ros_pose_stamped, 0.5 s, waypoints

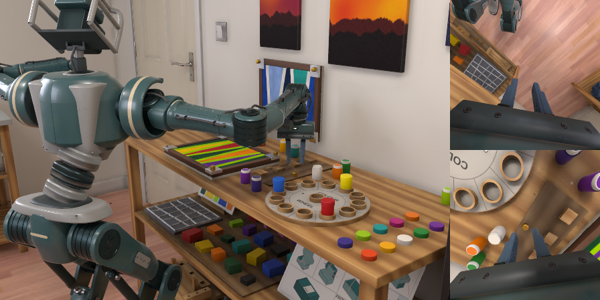R 322 -567 62, -1 0 -100, -23 97 0, 30. L 347 299 123, 0 0 -100, 1 100 0, 30. Base. Camera -1078 -998 541, 86 42 -29, 43 -90 -3
right_pose: {position: {x: 0.3216, y: -0.5669, z: 0.0618}, orientation: {x: 0.117, y: -0.993, z: -0.001, w: 0.003}}
right_gripper: {position: 0.0302}
left_pose: {position: {x: 0.3466, y: 0.2989, z: 0.1235}, orientation: {x: -0.004, y: -1.000, z: 0.000, w: 0.002}}
left_gripper: {position: 0.0300}
base: {forward: 0.0000, left: 0.0000, turn_left: 0.000}

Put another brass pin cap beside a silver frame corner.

right_pose: {position: {x: 0.3189, y: -0.5666, z: 0.0259}, orientation: {x: 0.116, y: -0.993, z: 0.000, w: 0.003}}
left_pose: {position: {x: 0.3466, y: 0.2989, z: 0.1233}, orientation: {x: -0.004, y: -1.000, z: 0.000, w: 0.002}}
base: {forward: 0.0000, left: -0.0001, turn_left: 0.000}
